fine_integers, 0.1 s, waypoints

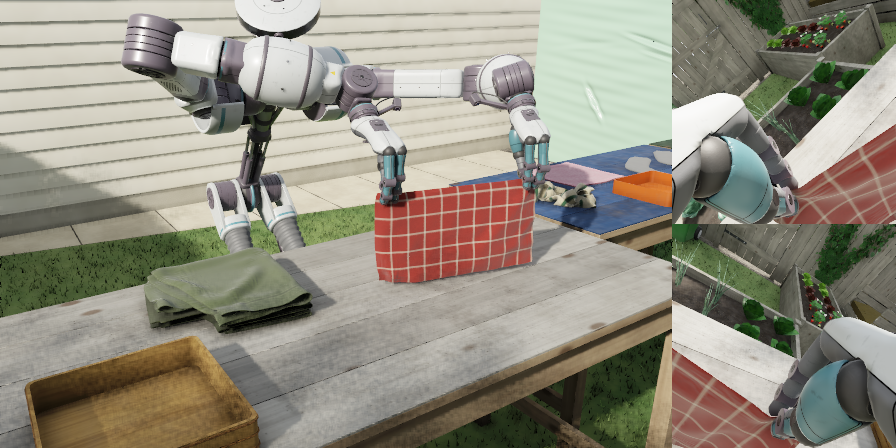R 809 -75 1019, 13 -3 -99, 97 -21 13, 0, tips 19 49 155, 30 64 155, 6 64 156. L 901 244 1019, 13 -3 -99, -94 33 -13, 0, tips 20 -47 155, 29 -65 155, 7 -62 155. Base. Camera 1803 -798 1383, -81 48 -33, 52 86 -2
80909,-7549,101911,23563,19060,1194,0,1908,4903,15452,2960,6409,15466,568,6356,15578,90090,24372,101946,-17632,24904,-1445,0,2039,-4683,15451,2852,-6507,15507,706,-6210,15517,0,0,0

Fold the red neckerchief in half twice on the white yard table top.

73428,-4607,101635,24790,17644,921,0,2538,8516,13915,2869,4381,14511,643,5081,14941,86319,26043,101674,-16138,26079,-1454,0,2525,-8238,13969,2898,-4439,14523,646,-4996,14882,39,5,-6
